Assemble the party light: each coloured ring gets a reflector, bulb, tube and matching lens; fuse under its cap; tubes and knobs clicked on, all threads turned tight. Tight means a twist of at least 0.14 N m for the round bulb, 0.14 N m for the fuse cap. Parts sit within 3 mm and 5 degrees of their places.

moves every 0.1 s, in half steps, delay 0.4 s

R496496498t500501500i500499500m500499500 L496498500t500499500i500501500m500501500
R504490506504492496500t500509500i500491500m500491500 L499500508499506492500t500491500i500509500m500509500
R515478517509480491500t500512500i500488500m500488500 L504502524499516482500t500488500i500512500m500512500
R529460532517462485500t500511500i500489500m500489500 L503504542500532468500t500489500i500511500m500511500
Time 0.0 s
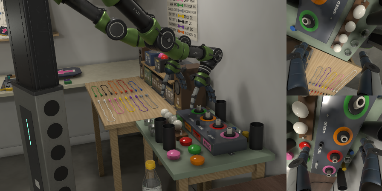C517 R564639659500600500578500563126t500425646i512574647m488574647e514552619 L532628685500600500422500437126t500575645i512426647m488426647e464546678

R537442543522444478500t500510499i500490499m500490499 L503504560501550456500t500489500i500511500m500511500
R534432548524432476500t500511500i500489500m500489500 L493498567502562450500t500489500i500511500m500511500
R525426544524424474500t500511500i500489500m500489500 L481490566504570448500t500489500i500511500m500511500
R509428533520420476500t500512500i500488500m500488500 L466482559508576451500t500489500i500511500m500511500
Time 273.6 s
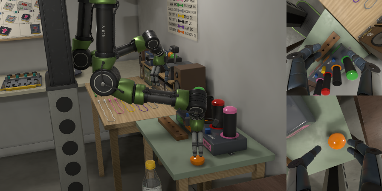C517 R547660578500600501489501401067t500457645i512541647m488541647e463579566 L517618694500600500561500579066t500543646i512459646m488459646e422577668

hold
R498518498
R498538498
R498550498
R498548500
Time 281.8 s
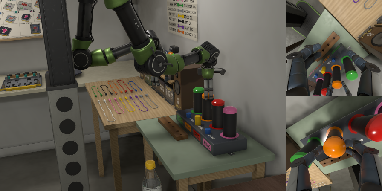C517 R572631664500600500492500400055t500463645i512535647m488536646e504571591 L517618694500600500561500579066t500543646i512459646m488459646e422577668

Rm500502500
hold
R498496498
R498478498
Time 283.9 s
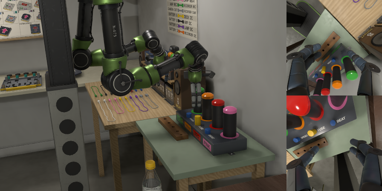C517 R550622616500600500497500400080t500451645i512548647m488548647e473580564 L517618694500600500561500579066t500543646i512459646m488459646e422577668

hold
hold
hold
hold
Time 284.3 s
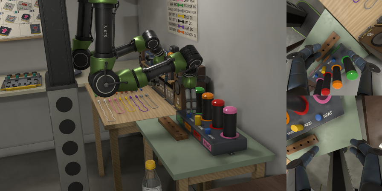C517 R543623603500600501498501400080t500451645i512548647m488548647e461579561 L517618694500600500561500579066t500543646i512459646m488459646e422577668

hold
hold
hold
hold
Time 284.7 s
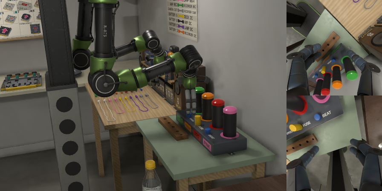C517 R543623603500600500498500400080t500451645i512548647m488548647e461579561 L517618694500600500561500579066t500543646i512459646m488459646e422577668

hold
hold
hold
hold
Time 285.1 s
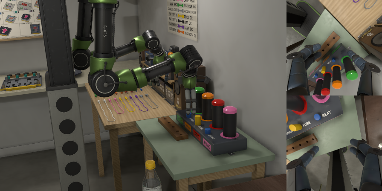C517 R543623603500600500498500400080t500451645i512548647m488548647e461579561 L517618694500600500561500579066t500543646i512459646m488459646e422577668

hold
hold
hold
hold
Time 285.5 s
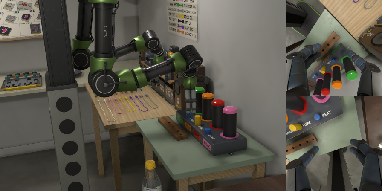C517 R543623603500600500498500400080t500451645i512548647m488548647e461579561 L517618694500600500561500579066t500543646i512459646m488459646e422577668

done
